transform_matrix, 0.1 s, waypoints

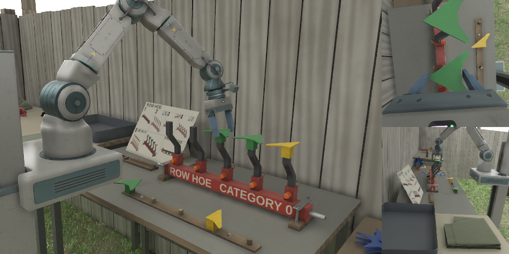R 535 -248 270, 3 -27 -96, -100 -1 -3, 84. Base. Camera -465 -929 552, 75 63 -22, 65 -76 2
matrix: -0.001 -1.000 0.031 0.535 -0.962 -0.007 -0.271 -0.248 0.272 -0.030 -0.962 0.270; gripper: 0.084
base: 0.000 0.000 0.000

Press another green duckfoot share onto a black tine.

matrix: -0.001 -0.999 0.034 0.536 -0.963 -0.008 -0.269 -0.249 0.270 -0.033 -0.962 0.270; gripper: 0.074
base: 0.001 0.000 0.000
